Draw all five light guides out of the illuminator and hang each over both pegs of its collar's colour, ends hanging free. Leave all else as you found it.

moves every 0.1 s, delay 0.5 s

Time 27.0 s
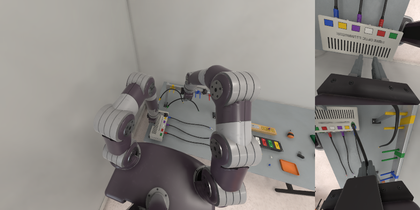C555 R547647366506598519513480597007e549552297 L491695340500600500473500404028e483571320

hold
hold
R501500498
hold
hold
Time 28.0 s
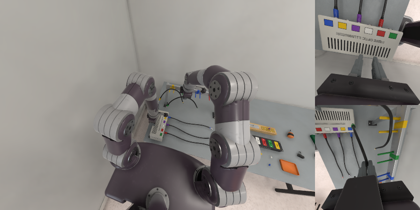C555 R547647368506597523512476596007e548552298 L491695341500600500473500404028e483571321

R507503526
R508502528
R508503526
R507502523
R504504515
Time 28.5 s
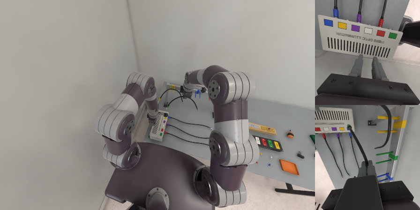C555 R547647370506597523512477596007e549553300 L491695341500600500473500404028e483571321

R502505509
R501503503
R501501500
hold
hold
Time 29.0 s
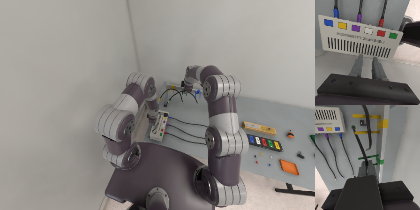C555 R551650385506597522512477597007e550564309 L491695340500600500473500404028e483571320

hold
hold
hold
R500499499
hold
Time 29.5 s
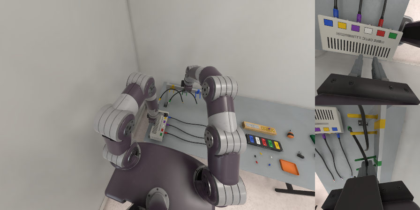C555 R551651387506597523512476596007e551566311 L491695341500600500473500404028e483571321

hold
hold
R500499499500500500517
hold
hold
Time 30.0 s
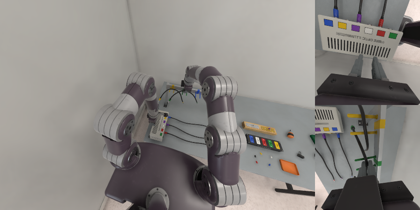C555 R551651387506597523512476596007e551566311 L491695341500600500473500404028e483571321

hold
R500500496
R500492494
R498483489
R494481477498500500500
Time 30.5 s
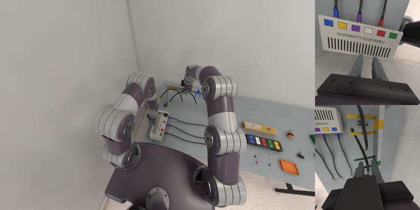C555 R551650387506597523512476596024e550566311 L491695340500600500473500404028e483571320

R491487465496500501500
R490496458493500502500
R492507455491501503500
R499523462490501503500
R506536472490500502500
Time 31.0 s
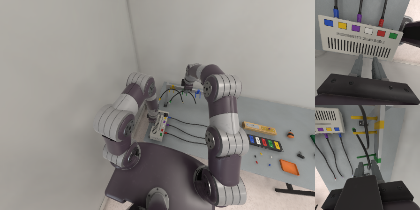C555 R551646383506597523512477596024e550563308 L491695340500600500473500404028e483571320

R511543482491500502500
R513546488493500502500 L502500501
R514546492496501502500 L511500506
R514546492498501501500 L522499512
R514545493 L533499519
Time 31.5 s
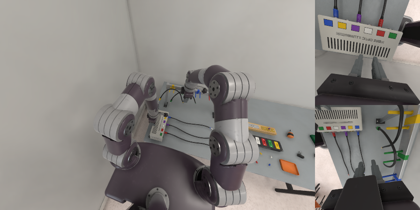C555 R548651364502600509513490599024e550554301 L491695341500600500473500404028e483571321

R514545493 L540500524
R514546493 L543501526
R514546494 L544501527
R514545493 L544503526
R513543494 L542507522
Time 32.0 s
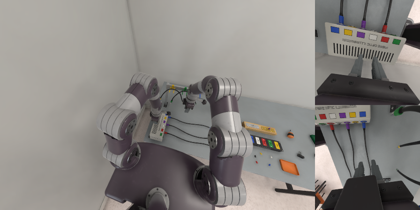C555 R555676358500600499514501599024e554567310 L497695345500600500473500404028e486573321

R510534495 L532513513
R507523496 L521515505
R503512497 L509510501
L502503499
hold
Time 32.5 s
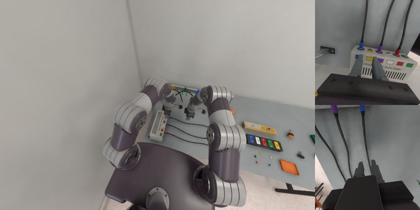C555 R563702355500600499514501599024e559584318 L520697360499600500473500404028e498581325

hold
hold
hold
R500499500 L499499500
R499498500
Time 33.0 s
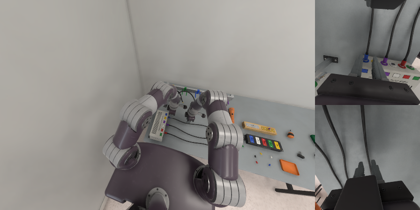C555 R565711354500600500514500599024e561594320 L528702362500600500473500404028e504590327

hold
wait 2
R500512501 L499511500
R500525502 L499521500
R500528502 L499524500
R500523501 L499522500
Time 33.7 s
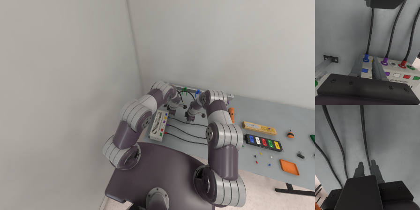C555 R565710355500600500514500599024e561593320 L528702363500600500473500404028e503590327

R499518500 L499519500
R499513499 L500515499
R499507499 L500509499
R500502499
hold
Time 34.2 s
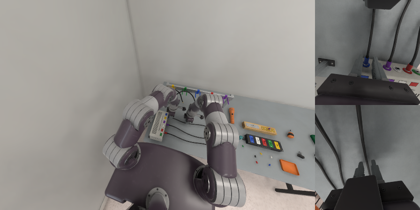C555 R565720356500600499514501599024e561602321 L528711363500600500473500404028e504596329

hold
R500499499500500500476 L499499499500500500472
hold
hold
hold
hold
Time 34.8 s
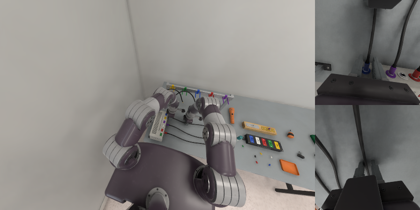C555 R565726356500600500514500599024e562608322 L528717363500600500473500404028e505602330

hold
R501499499 L501499498
R507498497 L508499496
R514496495 L515499494
R519495493 L520499493
R519496493 L521500492
R517497494 L516507494
R513498496 L511516496
